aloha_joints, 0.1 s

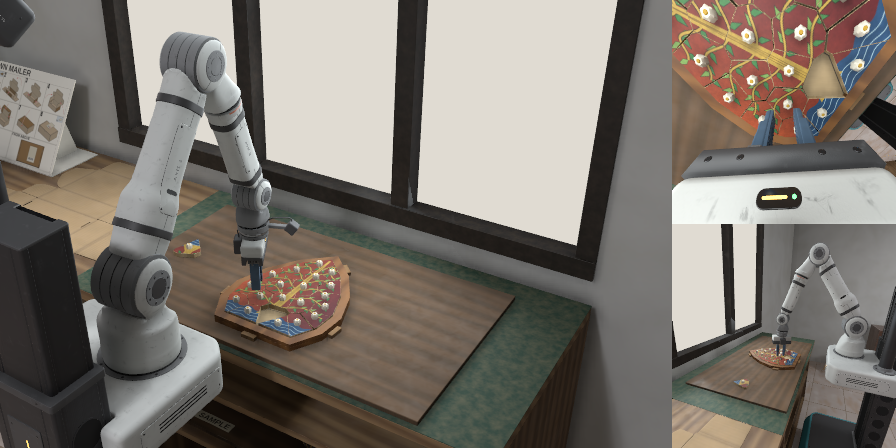R joints -5 29 131 -1 20 65, 450 31 818, 0 0 -100, -86 -51 0, 26. Torso joints 476. Base. Camera -787 -958 1849, 74 46 -49, 53 -85 0
[-0.083, 0.512, 2.284, -0.016, 0.341, 1.136, 0.24, 0.476, 0.000, 0.000, 0.000]

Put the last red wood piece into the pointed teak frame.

[-0.184, 0.513, 2.224, -0.014, 0.401, 1.192, 0.24, 0.476, 0.000, 0.000, 0.000]
